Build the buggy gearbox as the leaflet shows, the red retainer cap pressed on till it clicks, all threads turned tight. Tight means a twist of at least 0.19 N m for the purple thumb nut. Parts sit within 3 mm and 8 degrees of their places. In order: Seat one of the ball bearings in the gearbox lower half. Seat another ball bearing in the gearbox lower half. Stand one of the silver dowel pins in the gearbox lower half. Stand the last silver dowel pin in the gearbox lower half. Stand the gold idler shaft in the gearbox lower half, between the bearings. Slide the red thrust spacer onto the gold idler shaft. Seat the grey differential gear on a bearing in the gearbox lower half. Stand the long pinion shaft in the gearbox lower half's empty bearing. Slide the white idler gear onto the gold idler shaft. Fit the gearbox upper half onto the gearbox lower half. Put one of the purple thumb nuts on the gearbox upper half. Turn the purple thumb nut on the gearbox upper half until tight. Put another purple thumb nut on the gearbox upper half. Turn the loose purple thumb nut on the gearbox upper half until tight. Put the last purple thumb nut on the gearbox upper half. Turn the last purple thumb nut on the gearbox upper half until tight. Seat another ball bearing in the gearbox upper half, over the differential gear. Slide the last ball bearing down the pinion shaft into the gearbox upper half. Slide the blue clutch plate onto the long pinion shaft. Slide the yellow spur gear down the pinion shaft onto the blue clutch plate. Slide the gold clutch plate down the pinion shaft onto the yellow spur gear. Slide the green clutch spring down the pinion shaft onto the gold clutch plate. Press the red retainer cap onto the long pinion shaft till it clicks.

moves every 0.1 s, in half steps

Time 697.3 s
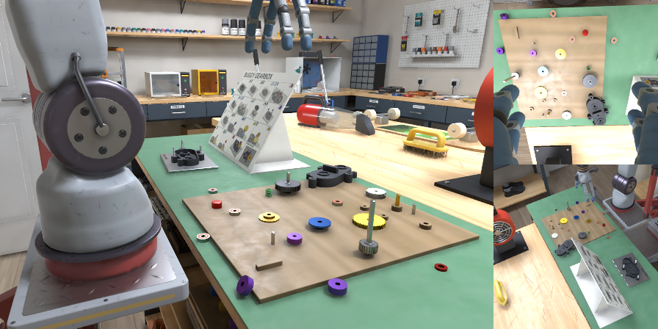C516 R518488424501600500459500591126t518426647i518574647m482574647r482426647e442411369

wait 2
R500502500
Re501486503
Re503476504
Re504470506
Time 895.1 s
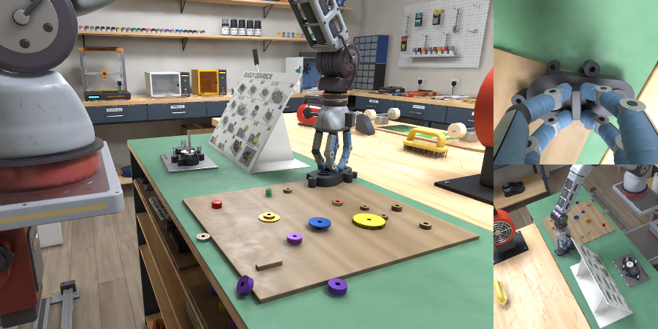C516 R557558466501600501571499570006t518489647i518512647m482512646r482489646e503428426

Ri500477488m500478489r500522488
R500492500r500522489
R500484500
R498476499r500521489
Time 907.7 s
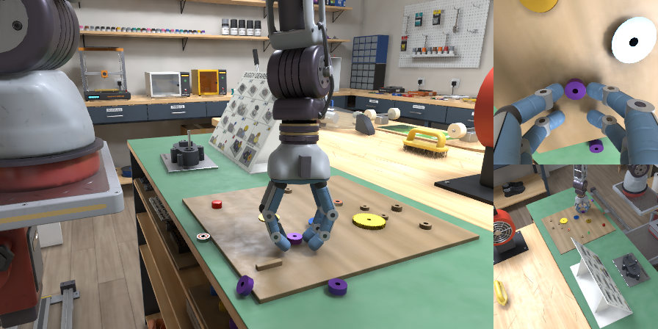C516 R525563379501599486600500507023t519480647i518519647m482520647r482479646e504409385

Rt500505500i500494500m500490500r500510500
Rt500500499i500499499m500495500r500504500
Rm500495500r500505500
Rt500506498i500493498m500497499r500502499
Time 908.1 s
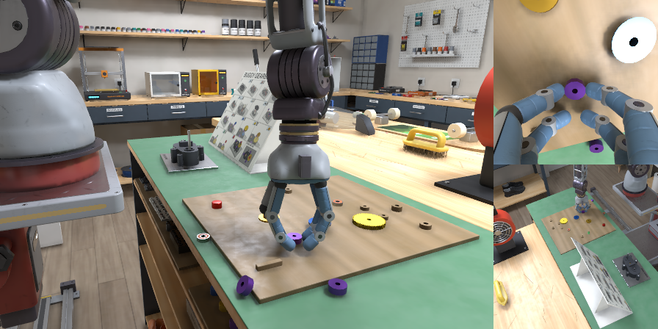C516 R525563379501599486600500507023t519480647i518519647m482512647r482487646e504409385

Rt500510498i500488497m500493497r500507497
Rt500511497i500486495m500492496r500508496
R500492500t500509497i500486495
R500484500r500503499
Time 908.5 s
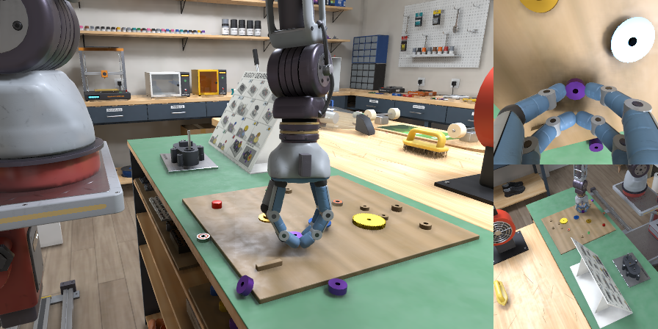C516 R525562379501599486600500507019t518482647i518518647m482506644r482493643e503408385

R500478500m500498499
R502476501
R500482500
hold
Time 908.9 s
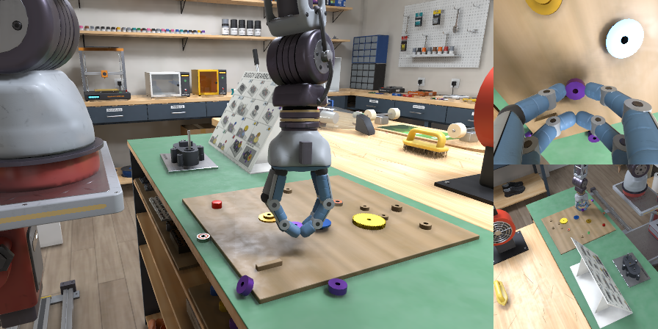C516 R525558379501599486600500507019t518482647i518518647m482506644r482493644e500405384

R500500500
hold
R500496500500498500500
R499476502500492500500
R498452508500482500500
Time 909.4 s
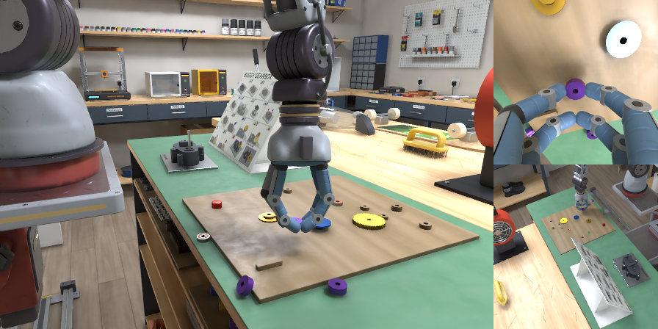C516 R525555379501599486599500511019t518482647i518518647m482506644r482493644e498403384

R492426530500466500500
R482414556500452500500
R466420588500436500500
R457440612500424500500
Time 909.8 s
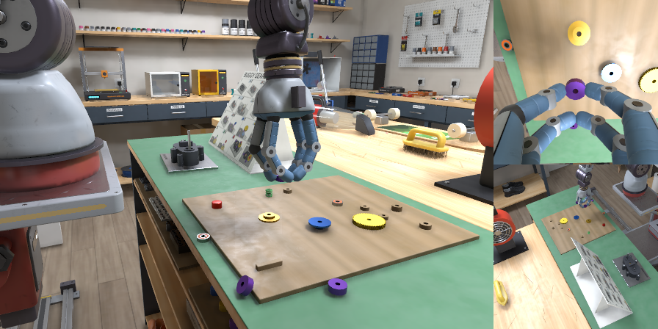C516 R520538393507599487588500548019t518482647i518518647m482506644r482493644e480392388

R451464628502414501500
R447480632501406503500
R446492638501400503500
R444498639502396501500
